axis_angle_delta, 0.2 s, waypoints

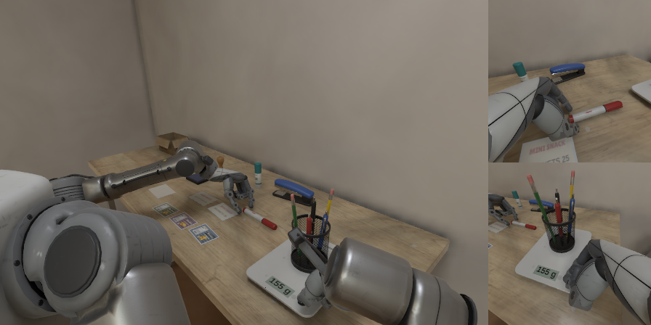R 218 -479 832, 22 50 -83, 77 -62 -17, 0, tips 22 48 87, 19 51 134, 7 47 80, -11 43 71. L 570 -337 823, -37 -36 -86, -71 71 1, 16, tips 15 -28 135, 17 -73 135, 7 -47 81, -11 -43 72. Camera -180 -420 1255, 93 10 -35, 9 -100 -4

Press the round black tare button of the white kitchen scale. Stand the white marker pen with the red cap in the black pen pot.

right position: 0.0 0.0 -0.2; rotation: -0.56 0.63 -0.54 0.2; thumb: 0.0 0.0 0.0; index: -0.1 0.1 0.0; middle: 0.0 0.0 0.1; ring: 0.0 0.0 0.0
left position: -0.3 -0.2 -0.8; rotation: -0.94 0.24 0.23 0.2; gripper: 1.4; thumb: 0.1 -0.3 0.0; index: 0.0 0.0 0.0; middle: 0.0 0.0 0.0; ring: 0.0 0.0 0.0
